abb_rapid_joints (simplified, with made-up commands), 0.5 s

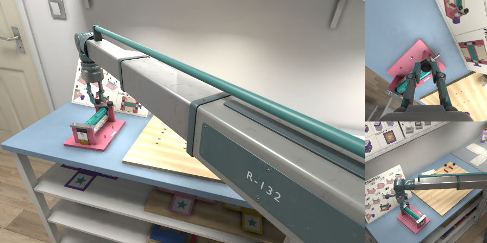R joints 40 90 256 256 0 -89 -4, 798 -624 118, 1 -1 -100, -59 -81 1, 25. Torso joints 635. Base. Camera 279 109 529, 17 -84 -52, -97 -23 5
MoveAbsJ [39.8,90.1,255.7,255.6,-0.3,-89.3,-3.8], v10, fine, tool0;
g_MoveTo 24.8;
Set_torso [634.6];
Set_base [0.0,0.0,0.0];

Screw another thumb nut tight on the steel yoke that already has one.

MoveAbsJ [39.6,89.9,257.0,256.9,-1.0,-90.1,68.3], v20, fine, tool0;
g_MoveTo 0.4;
